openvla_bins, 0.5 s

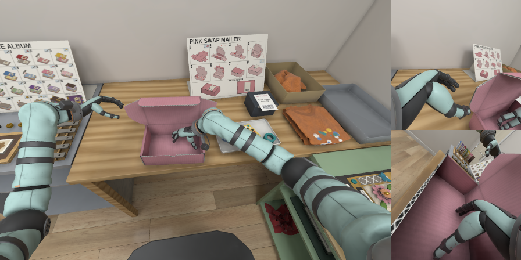R -46 58 668, -6 61 79, -94 -30 16, 81, tips 15 -11 103, 18 88 105, 3 89 105. L -283 -72 574, 83 30 47, 6 79 -61, 45, tips 13 -10 105, 18 -68 105, 4 -68 106. Base. Head -8 43. Camera 1349, 2 -63 -78

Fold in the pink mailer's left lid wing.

128 128 128 128 128 128 255 128 128 128 128 128 128 128 128 128 141 99 167 129 176 93 143 128 128 128 128 128 128 128 128 128 128 128 128 128 128
